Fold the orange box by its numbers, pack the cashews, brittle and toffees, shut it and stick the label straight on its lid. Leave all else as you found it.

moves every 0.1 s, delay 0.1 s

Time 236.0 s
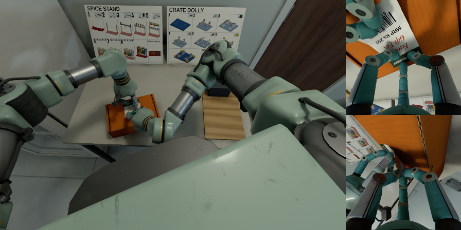C560 R459644335442557558443522421000t500493648i508505646m493504647e537583347 L453650355500600500404500471019t500518646i516492647m485492646e411576300 E477560

Rt500497499i503502499m497502499
Rt500491499i508505500m494504499
Rt500485500i516510501m488507500 Lt500501501
Rt500487500i517510501 Lm497497503
Ri514509500 Li500498501m496497503
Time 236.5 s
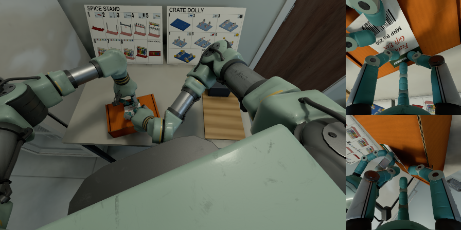C560 R459644335442557558443522421024t500481647i520511646m484509646e538583347 L453650355500600500404500471019t500518646i516492647m485492646e411576300 E477560

Ri509506499
R502501494i508506500
R505502487 Lm495496503
R508503478i506505501e498514494
R511503470499500500500i506506501e499520492
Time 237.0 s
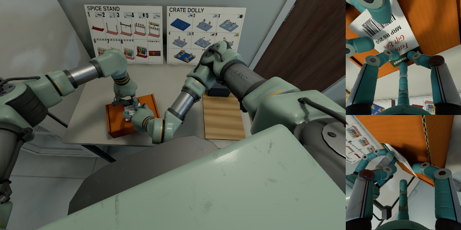C561 R459644335442556559443523421035t500476647i526513646m480512647e538583346 L453650355500600500404500471019t500518646i516492647m486492646e412576300 E477560

R514502466498500498500i506507501e499521491 Lt500501502i500497500m494496503
R516498473499500496500i506506502 Lt500502502m493496503
R518492486497498489500i496498501 Lm492496503
R524486498493495478500i491494500 Lt500504502
R531481507490494472500e503438523
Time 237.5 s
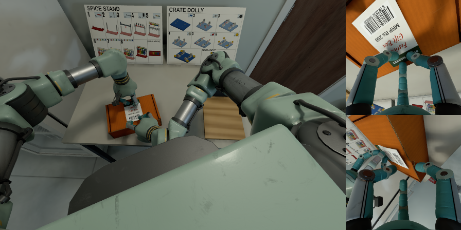C560 R465644324445562556446525420038t500476647i528518647m480512647e538590344 L452650355500600501404500471018t500516646i515489646m487491646e411576300 E477560

R537478512487496471500i494496499e509428523 Li501500501m491497504
R541479517486499475500 Lt500505502
R542480523486502480500 Lm490497504
R542482530487503485500 Lt500506502i501500501
R542484537488505488500 Li501500500
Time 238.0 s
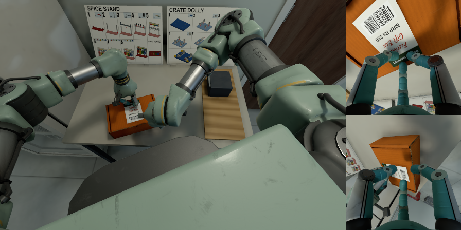C560 R482637330471587540458527413032t500476647i521513646m480512647e544564352 L453650355500600501404500471018t500517646i515490647m486491646e412576300 E477560

R542486544489506492500 Li501500500m490496504
R542487549491508497500 Lm490496504
R535490543493507500500 Lt500505502m489496504
R522494527496505501500 Lm489495504
Lt500505502
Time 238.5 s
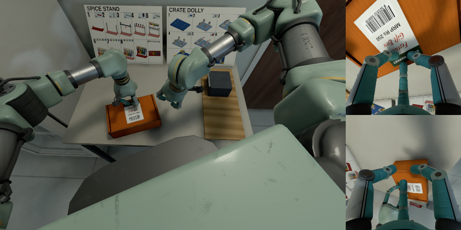C561 R499632348481594529452517414032t500476647i521513646m480512647e570551351 L453650355500600501404500471019t500518646i516491647m485492646e411576300 E477560

hold
hold
Lm489494504
Li500501500
hold
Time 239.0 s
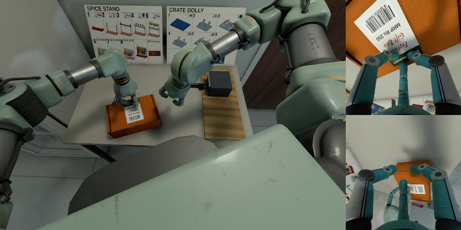C561 R501631350481594529451517414032t500476647i521513646m480512647e574550350 L453650355500600501404500471020t500518646i516490647m485492646e411576300 E477560

Lm489494504
R499500500
hold
hold
hold
L499500495
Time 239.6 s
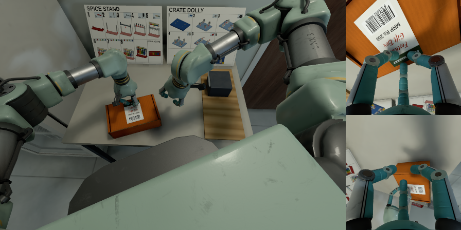C561 R501632350482594529451517414032t500476647i521513646m480512647e574550350 L453650355500600501404500471020t500518646i516491647m484491646e411576300 E477560

L500492490t500505503m490493505
L502491475
L505495462t500499500
L505505464500500500500t500496498m504502499
L503514477m508505496
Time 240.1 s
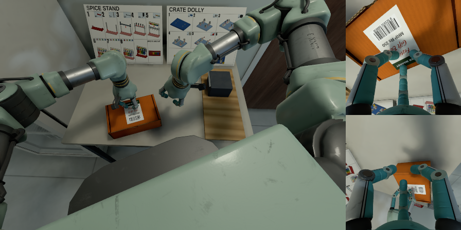C561 R501632349482594529451517414032t500476647i521513646m480512647e575550348 L454648348500600500404500471030t500522649i516491647m475485651e407574297 E477560

L501514491m509505496
L499511495t500499499m508504497
R499500500 L499501496m507503498
L500493492
L504490479t500498500i497502499m502501499
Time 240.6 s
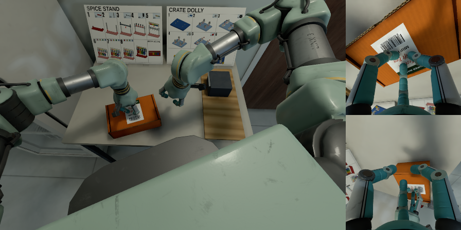C561 R501632350481594529451517414032t500476647i521513646m480512647e574550349 L454650344500600501404500471020t500518646i515491646m484491646e404576296 E477560

L508492468t500500501i500499500m499499501
L508503469i501499500
L505514481t500501500
L502514493
L500506499
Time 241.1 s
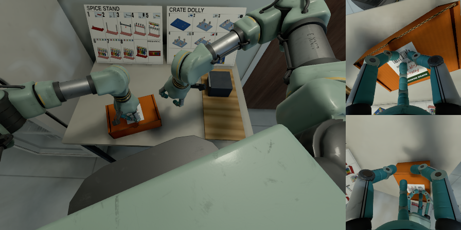C561 R501632349481594529451517414032t500476647i521513646m480512647e575550349 L457650334500600500404500471019t500518647i516491646m485491646e402575294 E477560

L500493499m499499501
L500481499
L500478499m499499501
hold
hold
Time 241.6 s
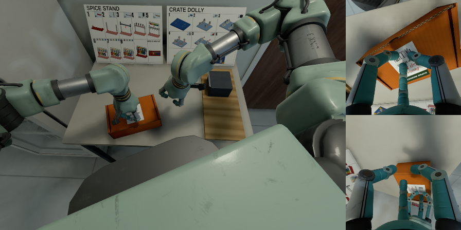C561 R501632349482594529451517414032t500476647i521513646m480512647e575550348 L457647334500600500404500471020t500518646i516491646m484491647e401572294 E477560

hold
hold
hold
hold
hold
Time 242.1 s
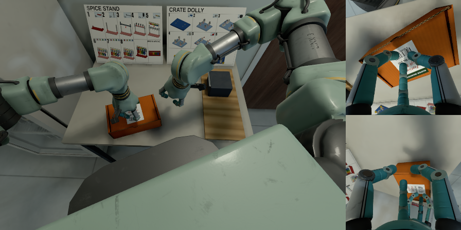C561 R501632349482594529451517414032t500476647i521513646m480512647e575550349 L457645334500600500404500471021t500518646i516491646m484491647e401571295 E477560

L499499499
hold
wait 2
R509489501t500496500i504502500m496502500 L483491497501500498500t500505500i504498500m496498499
R517481504t500487500i511506500m489507500 L466483496501500496500t500513500i511494500m489494499
R516481503t500481500i517509500m483510500 L452476495502500495500t500520500i518490500m482490500
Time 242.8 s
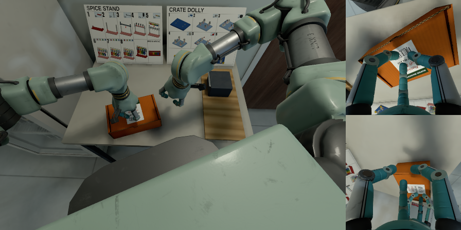C561 R501631349482594529451517414034t500475647i522513646m479512647e575550348 L456645334500600500404500471022t500519646i517490646m483490647e400571294 E477560

Rt500485500 L449474494502500494500t500521500i519489500m481489500
L448474493502500494500
Ri503502500 L448474494502500494500i507496500m493496500
L449475495501500495500
L449475495502500495500
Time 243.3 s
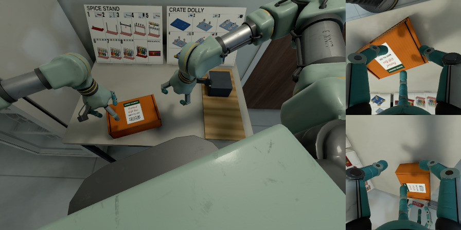C561 R506627351481594529451517414071t500456647i538522646m462522647e581547347 L435635333509600503405509471071t500544646i538478646m463478646e382566280 E477560

L450474495502500495500
L453476494502500495500
L467482496
L482491497500500498500
L495496499
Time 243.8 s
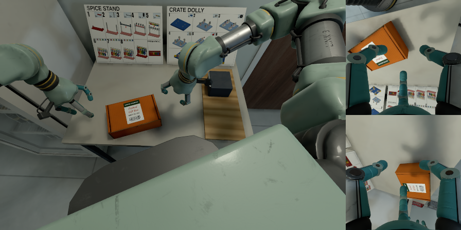C561 R506627351482594529451517414072t500456647i538522646m462522647e581547347 L415625331516599505406517472072t500545646i538478646m462478647e371561266 E477560

hold
hold
hold
hold
hold
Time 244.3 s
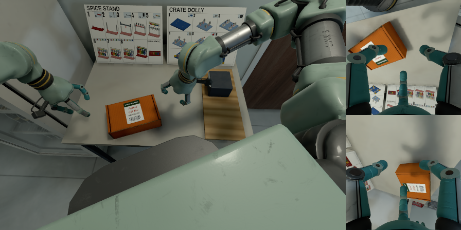C561 R506627351482594529451517414072t500456647i538522646m462522647e581547347 L414624331517598505406517472072t500545646i538478646m462478647e371561266 E477560

R501498498 L501499498
hold
hold
hold
hold
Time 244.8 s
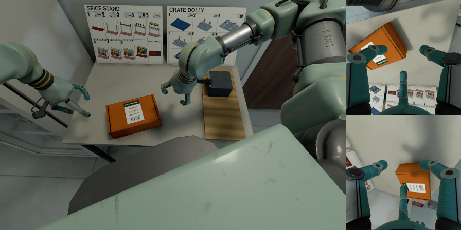C561 R506627351482594529451517414072t500456647i538522646m462522647e581547347 L414624331517598505406517472072t500545646i538478646m462478647e371561266 E477560

hold
